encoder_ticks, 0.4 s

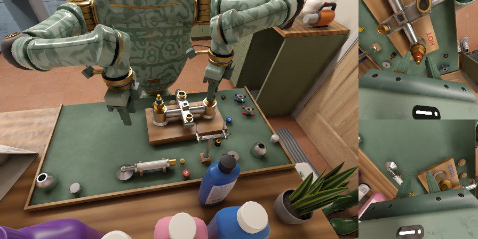R joints 102 23 -77 89 -134 129 125, 518 -90 1037, 0 1 -100, -97 25 0, 39. L joints 121 44 -101 112 -108 107 -94, 453 184 1034, 0 0 -100, -81 59 0, 39. Torso joints 280. Base. Camera 892 -19 1440, -63 13 -76, 17 98 3
3211,2311,1166,3063,522,3514,3468,39,3429,2546,900,3321,818,3264,984,39,280,0,0,2048

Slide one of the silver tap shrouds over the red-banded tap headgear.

3211,2310,1166,3061,522,3514,3467,39,3484,2535,892,3249,836,3321,894,62,280,0,0,2048
